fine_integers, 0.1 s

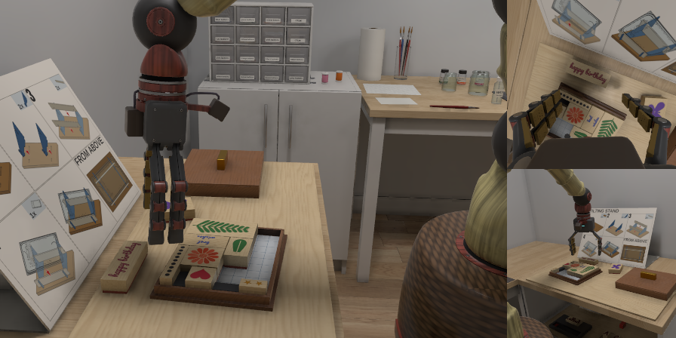R 592 137 879, 7 10 -99, 44 -90 -6, 119. Camera 388 786 1216, 9 -93 -36, -99 -11 1
59241,13712,87873,-29825,-6845,-1336,11948

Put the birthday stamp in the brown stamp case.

60432,14927,87794,-30607,-4391,-842,11948
